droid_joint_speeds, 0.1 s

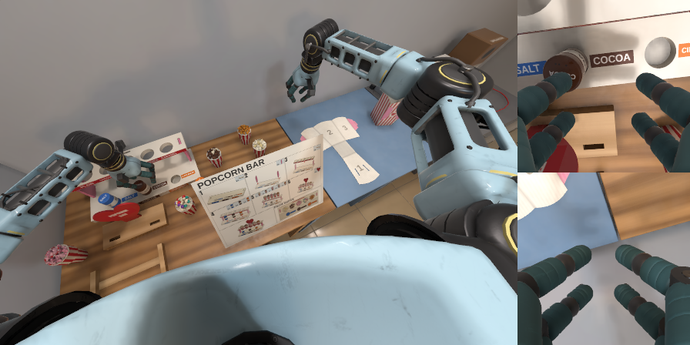R joints 86 39 -91 63 -98 72 122, 648 -289 240, 26 -1 -97, 11 99 2, 17, tips 19 -17 131, 19 17 131, -19 17 131, -19 -17 131. L joints 37 60 -49 99 61 -82 127, 477 332 126, 11 2 -99, 10 -100 -1, 48, tips 19 32 131, 19 -32 131, -19 -33 131, -19 32 131. Torso joints 804. Base. Head -13 62. Camera 117 -13 685, 46 -11 -88, -22 -97 0

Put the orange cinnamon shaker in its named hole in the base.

[0.00, 0.00, 0.00, 0.01, 0.00, 0.00, 0.01, 0.84, 0.000, 0.000, 0.000, 0.000, 0.000, 0.000, 0.000, 0.000, 0.000, 0.000, 0.000, 0.000, 0.10, -0.40, -0.24, 0.36, -0.30, -0.18, 0.12, 0.57, 0.000, 0.000, 0.000, 0.000, 0.000, 0.000, 0.000, 0.000, 0.000, 0.000, 0.000, 0.000, 0.000, 0.000, 0.000, 0.00, 0.00, 0.00]
